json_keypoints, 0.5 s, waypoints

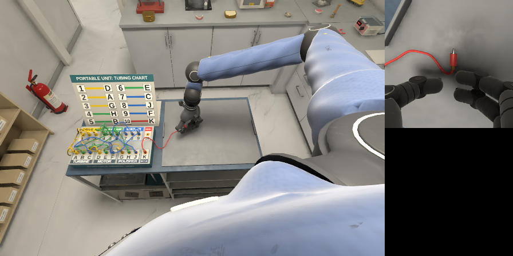R 603 -238 41, -4 13 -99, 21 -97 -13, 17, tips 0 -21 159, 15 19 160, -15 19 160. Base. Head -25 58. Camera 118 -37 906, 47 -22 -85, -43 -90 0
{"arm": {"points": [607.1, -253.1, 159.6, 598.9, -220.1, 43.0, 606.5, -255.9, 38.2], "thumb": [0.0, -20.6, 158.5], "index": [15.2, 18.7, 159.8], "middle": [-15.2, 18.9, 159.9]}, "base": [0.0, 0.0, 0.000], "head": [-0.441, 1.017]}

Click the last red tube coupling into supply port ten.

{"arm": {"points": [619.3, -252.3, 132.3, 610.3, -219.8, 15.7, 618.9, -255.0, 10.9], "thumb": [0.0, -20.1, 158.2], "index": [15.2, 18.3, 159.7], "middle": [-15.2, 18.4, 159.8]}, "head": [-0.439, 1.017]}
